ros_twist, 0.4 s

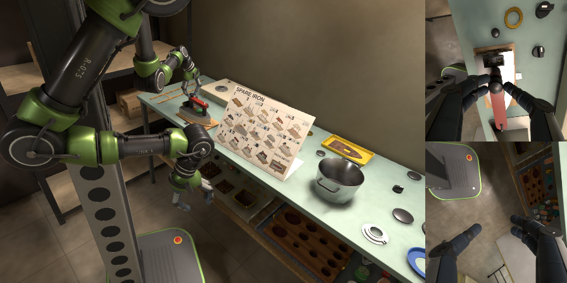R 161 -217 152, 31 1 -95, 95 4 31, 49, tips 0 -34 146, 12 32 147, -12 32 147. L 343 554 145, -1 0 -100, 98 21 -1, 23, tips 0 21 145, 12 -19 146, -12 -20 147. Base. Camera 13 -731 775, 28 76 -59, 95 -31 4

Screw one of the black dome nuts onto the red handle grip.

right_twist: {linear: {x: 0.000, y: -0.001, z: 0.000}, angular: {x: 0.00, y: 0.00, z: 0.00}}
right_gripper: {position: 0.050}
right_thumb: {thumb_x: 0.000, thumb_y: 0.000, thumb_z: 0.000}
right_index: {index_x: 0.000, index_y: 0.000, index_z: 0.000}
right_middle: {middle_x: 0.000, middle_y: 0.000, middle_z: 0.000}
left_twist: {linear: {x: -0.001, y: 0.001, z: 0.000}, angular: {x: 0.01, y: -0.02, z: 0.81}}
left_gripper: {position: 0.013}
left_thumb: {thumb_x: 0.000, thumb_y: -0.011, thumb_z: 0.000}
left_index: {index_x: 0.000, index_y: 0.013, index_z: 0.000}
left_middle: {middle_x: 0.000, middle_y: 0.010, middle_z: 0.000}
cmd_vel: {linear: {x: 0.000, y: 0.000}, angular: {z: 0.000}}
